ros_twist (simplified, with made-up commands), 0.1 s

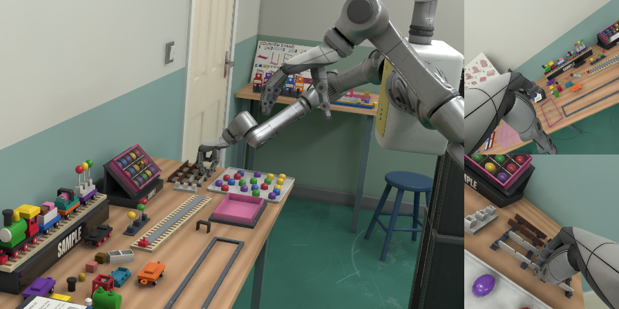R 673 -445 25, 6 -1 -100, 99 -10 6, 0, tips 17 42 134, 25 56 135, 6 56 135, -11 43 70. L 350 540 506, 0 0 -100, -100 0 0, 104, tips 9 10 133, 25 -112 135, 6 -113 135, -11 -113 131. Base. Camera 324 1904 802, 11 -95 -28, -99 -13 8

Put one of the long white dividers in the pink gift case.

right_twist: {linear: {x: 0.001, y: -0.001, z: 0.055}, angular: {x: 0.00, y: 0.00, z: 0.00}}
right_gripper: {position: 0.000}
right_thumb: {thumb_x: 0.000, thumb_y: 0.000, thumb_z: 0.000}
right_index: {index_x: 0.000, index_y: 0.000, index_z: 0.000}
right_middle: {middle_x: 0.000, middle_y: 0.000, middle_z: 0.000}
right_ring: {ring_x: 0.000, ring_y: 0.001, ring_z: -0.012}
left_twist: {linear: {x: 0.000, y: 0.000, z: 0.000}, angular: {x: 0.00, y: 0.00, z: 0.00}}
left_gripper: {position: 0.104}
left_thumb: {thumb_x: 0.000, thumb_y: 0.000, thumb_z: 0.000}
left_index: {index_x: 0.000, index_y: 0.000, index_z: 0.000}
left_middle: {middle_x: 0.000, middle_y: 0.000, middle_z: 0.000}
left_ring: {ring_x: 0.000, ring_y: 0.000, ring_z: 0.000}
cmd_vel: {linear: {x: 0.000, y: 0.000}, angular: {z: 0.00}}
